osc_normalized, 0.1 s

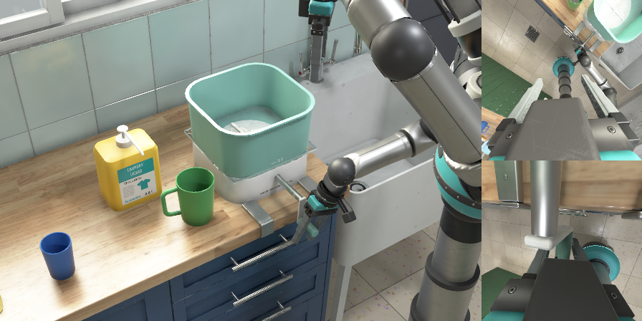R 355 -121 876, 34 13 -93, -66 -67 -33, 40. L 339 0 1473, 0 0 -100, 0 -100 0, 80. Camera 232 1113 2135, 18 -76 -63, -98 -22 -1

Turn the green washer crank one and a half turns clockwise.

[-0.026, -0.010, 0.068, 0.000, 0.000, 0.000, -0.89, 0.000, 0.000, 0.000, 0.000, 0.000, 0.000, -1.00]
